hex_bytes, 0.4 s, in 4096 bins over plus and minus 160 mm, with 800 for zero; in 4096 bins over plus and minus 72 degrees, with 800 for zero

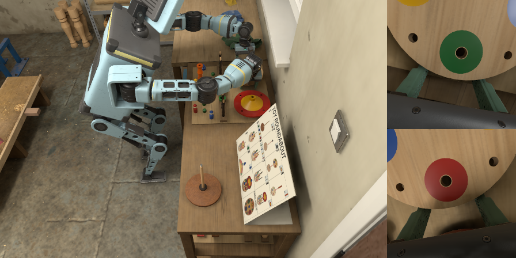R 231 1161 1206, -1 98 20, 100 1 2, 68. L 227 1162 1401, 0 98 -20, -100 -1 -2, 68. Base. Camera 1190, -5 78 62, 100 6 0

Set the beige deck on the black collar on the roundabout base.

8477D253B80080080061C8D4828557800800800629800800800
